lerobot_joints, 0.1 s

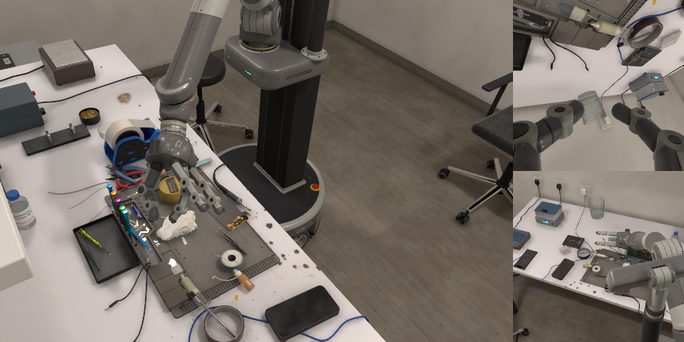R joints -41 41 -7 90 -74 -19 14, 684 527 185, 48 63 -61, -53 77 37, 32, tips 0 -29 176, 30 124 157, 0 26 178, -30 124 158. Torso joints 683. Camera 913 1159 905, -45 -59 -67, -82 57 5
{"j1.pos": -40.7, "j2.pos": 41.1, "j3.pos": -6.7, "j4.pos": 90.5, "j5.pos": -73.8, "j6.pos": -18.8, "j7.pos": 13.5, "grip.pos": 21, "thumb_x.pos": 0.0, "thumb_y.pos": -29.3, "thumb_z.pos": 175.6, "index_x.pos": 30.3, "index_y.pos": 124.3, "index_z.pos": 156.9, "middle_x.pos": 0.0, "middle_y.pos": 26.3, "middle_z.pos": 178.2, "ring_x.pos": -30.3, "ring_y.pos": 124.0, "ring_z.pos": 157.7, "t1.pos": 682.8}

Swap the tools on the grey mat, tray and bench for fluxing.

{"j1.pos": -45.3, "j2.pos": 44.1, "j3.pos": -12.1, "j4.pos": 86.0, "j5.pos": -90.9, "j6.pos": -26.6, "j7.pos": 24.7, "grip.pos": 21, "thumb_x.pos": 0.0, "thumb_y.pos": -29.8, "thumb_z.pos": 175.7, "index_x.pos": 30.3, "index_y.pos": 124.6, "index_z.pos": 156.6, "middle_x.pos": 0.0, "middle_y.pos": 26.7, "middle_z.pos": 178.3, "ring_x.pos": -30.3, "ring_y.pos": 124.9, "ring_z.pos": 157.1, "t1.pos": 683.1}
